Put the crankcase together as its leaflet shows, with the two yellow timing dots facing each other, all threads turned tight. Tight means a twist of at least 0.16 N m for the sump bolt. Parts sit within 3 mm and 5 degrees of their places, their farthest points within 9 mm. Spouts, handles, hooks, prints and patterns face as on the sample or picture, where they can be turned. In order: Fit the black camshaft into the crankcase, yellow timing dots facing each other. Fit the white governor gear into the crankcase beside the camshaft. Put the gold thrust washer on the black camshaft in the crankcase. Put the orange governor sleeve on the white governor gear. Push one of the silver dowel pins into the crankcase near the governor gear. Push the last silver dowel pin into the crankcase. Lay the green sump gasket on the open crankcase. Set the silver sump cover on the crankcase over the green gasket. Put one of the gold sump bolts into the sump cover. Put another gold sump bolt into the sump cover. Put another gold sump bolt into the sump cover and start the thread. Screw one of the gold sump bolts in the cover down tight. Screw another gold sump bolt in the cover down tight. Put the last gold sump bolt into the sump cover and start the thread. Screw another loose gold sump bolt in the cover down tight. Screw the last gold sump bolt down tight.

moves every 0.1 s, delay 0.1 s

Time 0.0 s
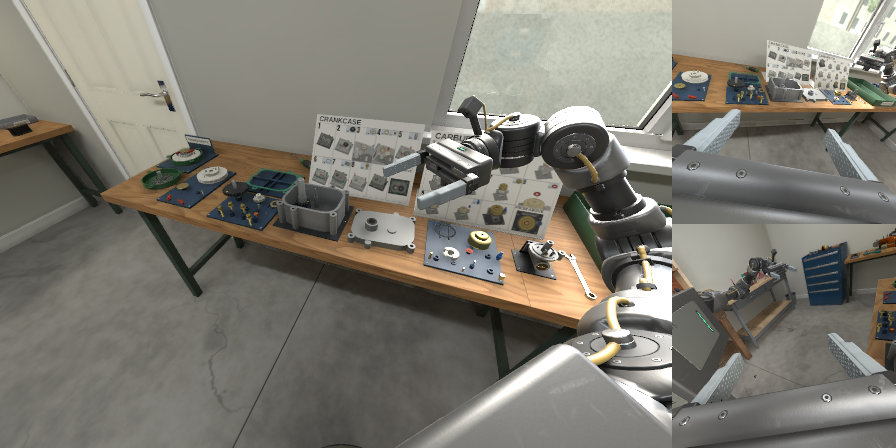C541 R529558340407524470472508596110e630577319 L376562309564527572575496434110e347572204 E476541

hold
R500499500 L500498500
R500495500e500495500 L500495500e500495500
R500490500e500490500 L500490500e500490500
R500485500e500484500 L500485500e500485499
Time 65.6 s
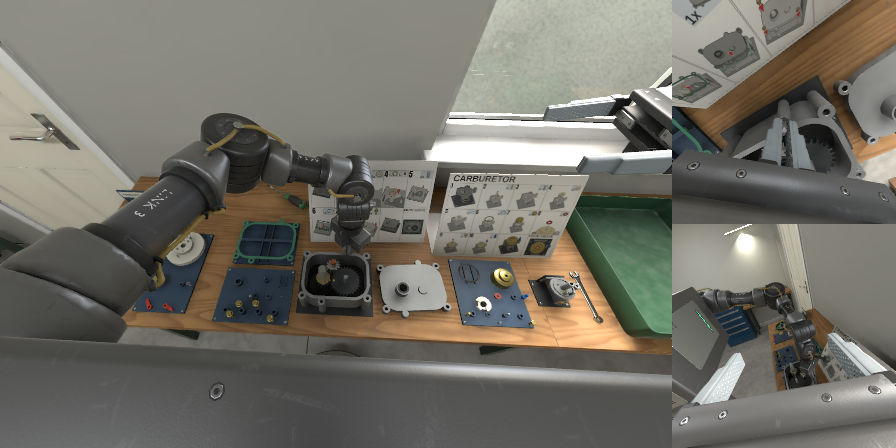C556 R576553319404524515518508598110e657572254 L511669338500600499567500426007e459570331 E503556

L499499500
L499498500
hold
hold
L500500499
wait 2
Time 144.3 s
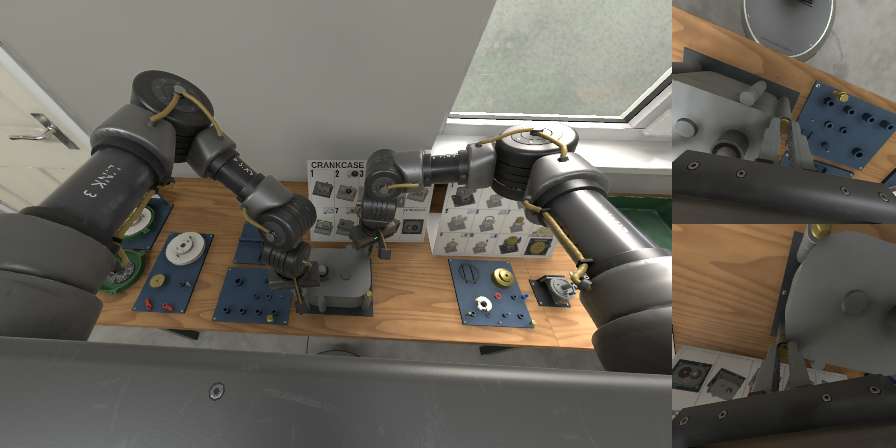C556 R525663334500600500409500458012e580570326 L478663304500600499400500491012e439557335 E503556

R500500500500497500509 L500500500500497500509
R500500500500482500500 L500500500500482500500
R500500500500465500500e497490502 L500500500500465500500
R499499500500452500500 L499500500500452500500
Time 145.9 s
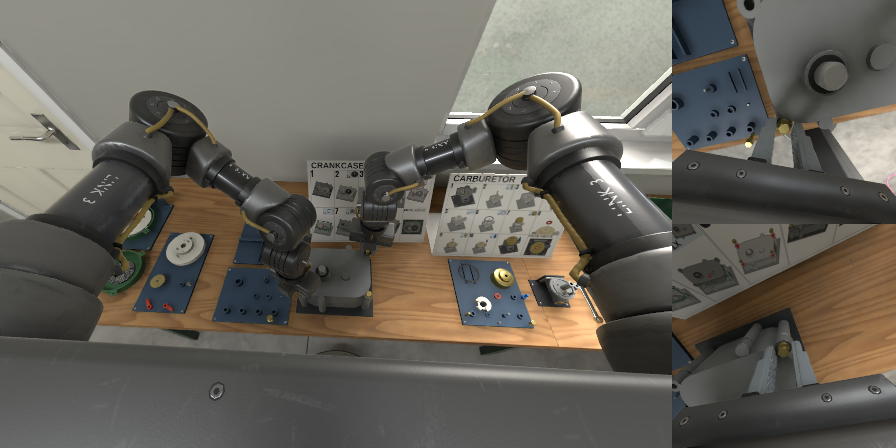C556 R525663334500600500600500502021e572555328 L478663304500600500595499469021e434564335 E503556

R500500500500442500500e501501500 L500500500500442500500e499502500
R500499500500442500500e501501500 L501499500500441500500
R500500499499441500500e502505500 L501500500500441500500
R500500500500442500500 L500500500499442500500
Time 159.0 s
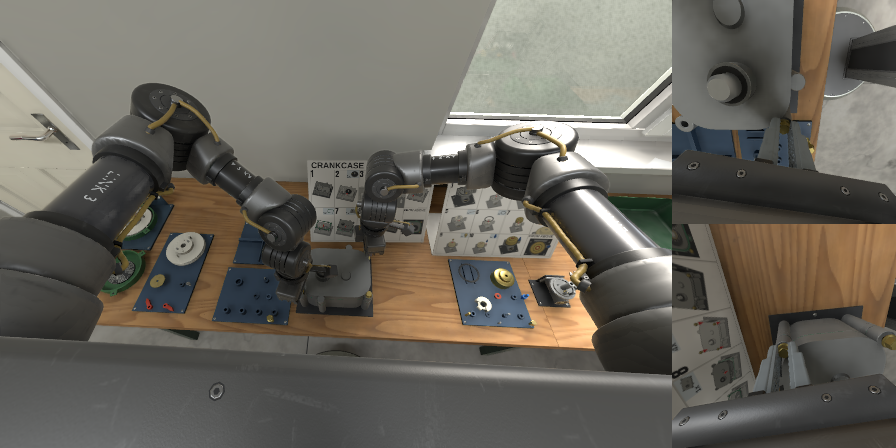C556 R525664334500600500506500400012e579570326 L478664304501600499472500404012e436561335 E503556

hold
hold
R500500500500508500500 L500500499500509500500
R500500500500515500500 L500500499500515500500
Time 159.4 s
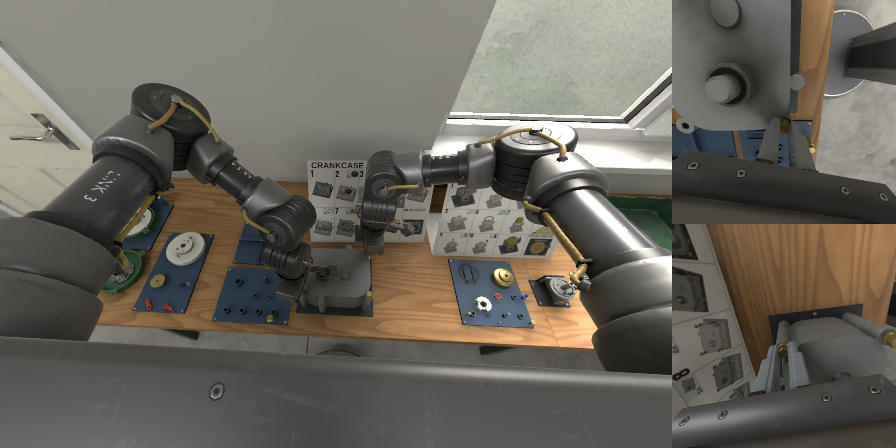C556 R525664334500600500504500400012e580570326 L478664304501600499471500404012e437561335 E503556

R500500500500513500500 L500500500500512500500
hold
L500500500500502500500
hold
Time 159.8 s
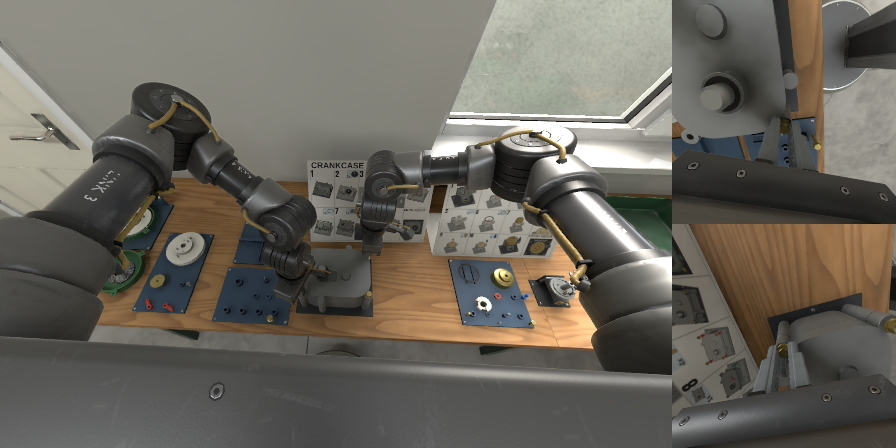C556 R525664334500600500491500400012e580571326 L478664304501600499459500409012e437561335 E503556

hold
R500500500500501500510 L500500500500501500510
R500500500500501500509
hold
L500500499500501500500
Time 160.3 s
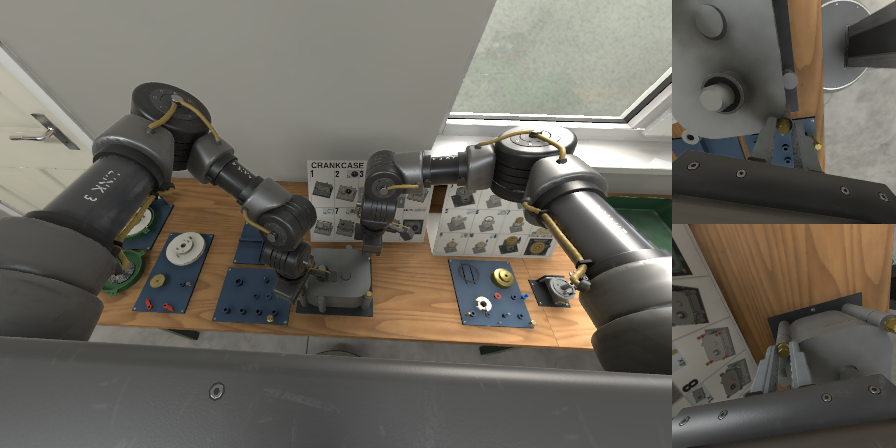C556 R525664334500600500491500400021e580571326 L478664304501600499459500409022e437561335 E503556

R500499499500491500500 L500500499500492500500
R500499499500476500500 L500500500500476500500
R499500500500462500500e495489503 L500499500500461500500
R499500500500452500500 L500499500500452500500
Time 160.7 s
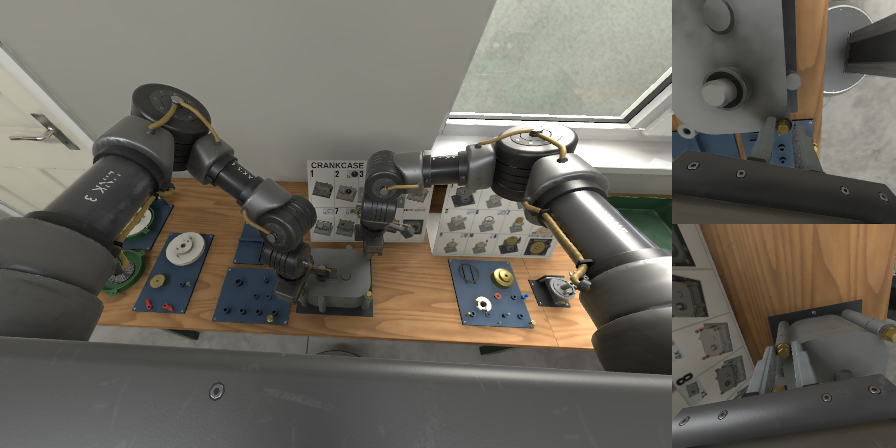C556 R525664334500600500505500400021e580570326 L478664304501600499472500404022e436561335 E503556

R500499500500448500500 L500500500500447500500e498503500
R500499500500447500500 L500500500499446500500
R501500500500447500500 L500500500499446501500
R501500500500446500500e494486502 L500500500500445501500e498504500
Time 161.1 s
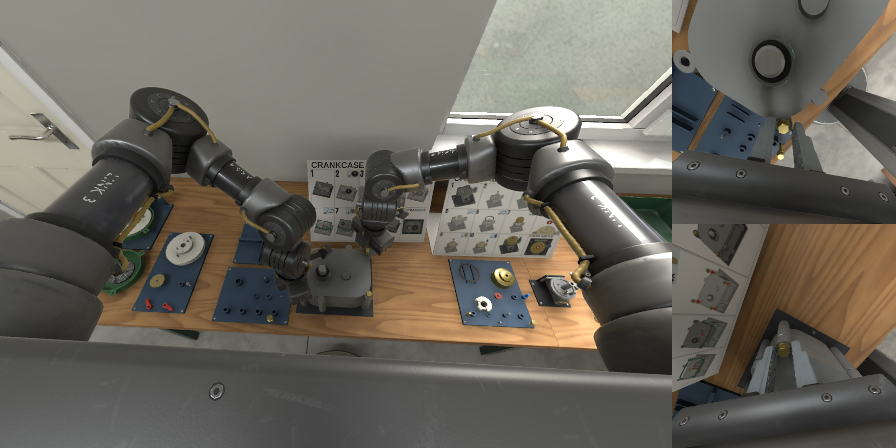C556 R525663334500600500576500436021e577563327 L478663304501600499552499415022e434563335 E503556

R500500500500447500500 L500500500500446500500
R499500500500447500500 L500500500500445500500
R499500499500447500500 L499500500500449501500e499501501
R500499500500447500500 L500500500500454500500
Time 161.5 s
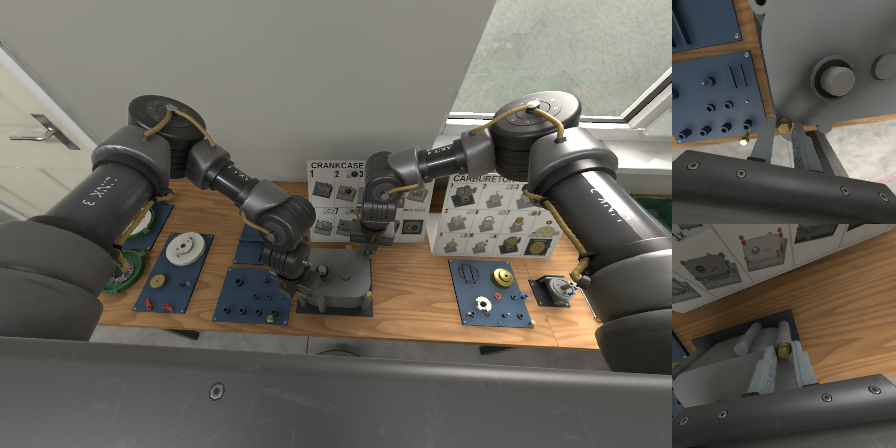C556 R525664334500600500600500507021e574558328 L478664304501600499597499476022e434565335 E503556

R501499500500447500500 L500495499500466500500
R501500500500447500500e496495501 L499487498500481500500
R500500500500447500500 L495484497500489500500
R500500499500446500500e500501500 L490487494499487500500
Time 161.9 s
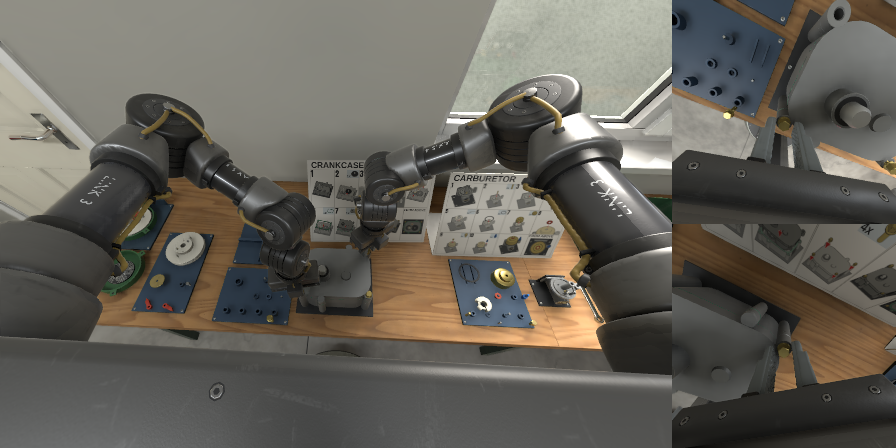C556 R525663334500600500574500567021e572555328 L478660304501600500599499516022e433563335 E503556

R499499500500446500500 L486492492500482500500
R500500500500447500500e501503500 L484497491500481501500
R500500500500450500500 L485499491500480501500
R500500500500455500500e501502500 L486498492500480500500
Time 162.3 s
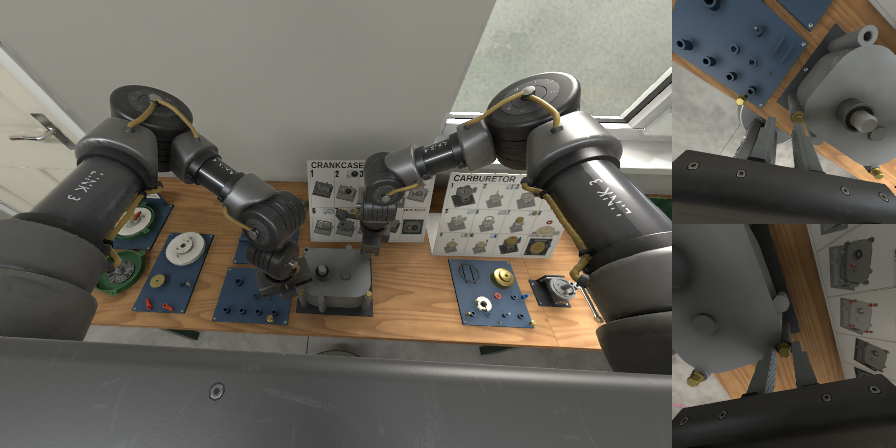C556 R525663334500600500506500600021e572555329 L473657301501600500592499538022e430561335 E503556

R500495500500467500500e503501500 L485499491500480500500
R500485500500483500500e506495500 L484500491500480500500
R500479496500492500500e505485500 L485500491500480500500
R500480488500490500500 L485501490500481500500
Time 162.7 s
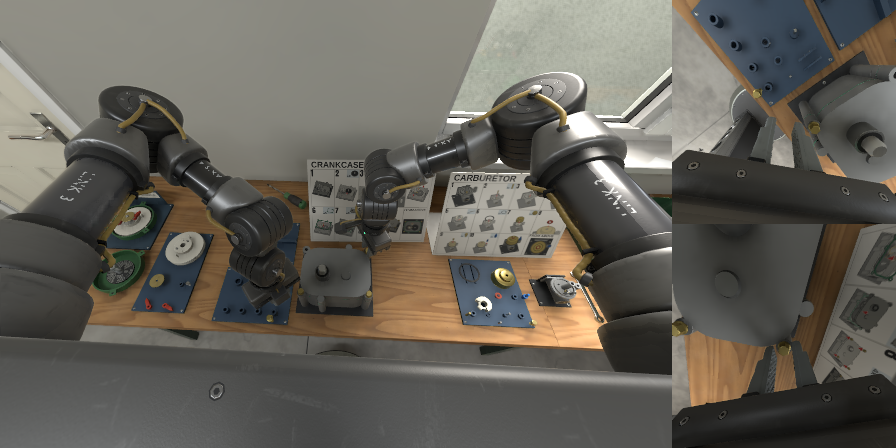C556 R525660334500600500460500592021e573554328 L467657297501600500577499563022e425562334 E503556

R499485482500485500500 L485503490499481501500
R499491480499482500500 L485504491499480501500
R499495479499481500500 L485509491500480500500
R499498479500481500500 L485517491500480500500e488516495
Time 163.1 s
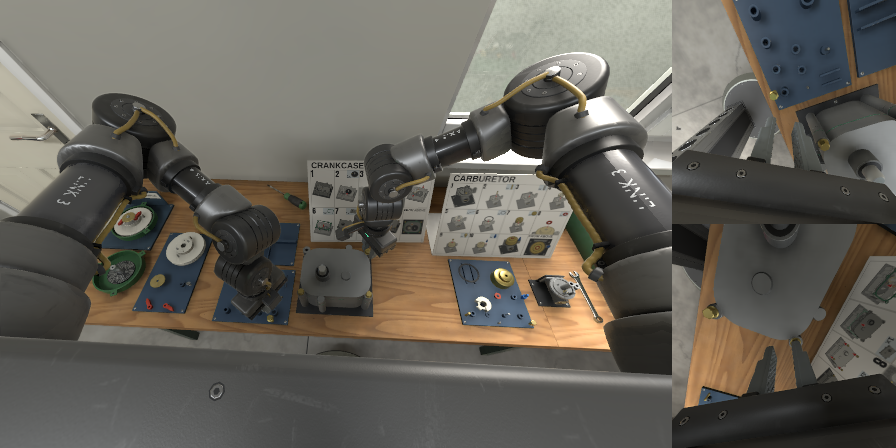C556 R525654327500600500440500580021e574548328 L460658293500600500553500585022e420566333 E503556

R499499480500481500500 L488526493500484500500
R499500480500481500500 L493534496
R499500480500481500500 L498533499500498500500
R499501480500482500500 L499523500e491523490
